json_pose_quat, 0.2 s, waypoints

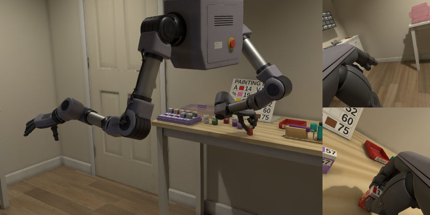R 38 -422 42, -14 -27 -95, -44 -85 30, 16, tips 15 29 125, 22 61 126, 5 60 126, -11 40 66, -27 38 59. L 532 435 123, 49 -8 -87, -72 -60 -34, 96, tips 15 12 123, 26 -105 124, 5 -106 125, -16 -106 122, -40 -102 103. Base. Camera -896 1216 572, 67 -71 -22, -73 -68 -3
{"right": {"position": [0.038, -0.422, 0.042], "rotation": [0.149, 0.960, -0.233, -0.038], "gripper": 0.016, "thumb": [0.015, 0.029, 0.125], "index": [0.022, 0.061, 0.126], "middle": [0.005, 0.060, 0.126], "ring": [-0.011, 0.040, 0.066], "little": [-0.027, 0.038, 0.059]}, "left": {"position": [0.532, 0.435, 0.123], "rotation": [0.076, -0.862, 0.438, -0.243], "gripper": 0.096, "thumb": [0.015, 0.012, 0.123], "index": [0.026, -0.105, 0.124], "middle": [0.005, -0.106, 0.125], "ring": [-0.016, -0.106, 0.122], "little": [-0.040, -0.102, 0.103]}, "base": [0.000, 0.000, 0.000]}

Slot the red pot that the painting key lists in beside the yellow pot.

{"right": {"position": [0.038, -0.422, 0.057], "gripper": 0.000, "thumb": [0.017, 0.049, 0.119], "index": [0.021, 0.052, 0.123], "middle": [0.005, 0.054, 0.122], "ring": [-0.011, 0.040, 0.063], "little": [-0.027, 0.038, 0.056]}, "left": {"position": [0.533, 0.435, 0.122]}}
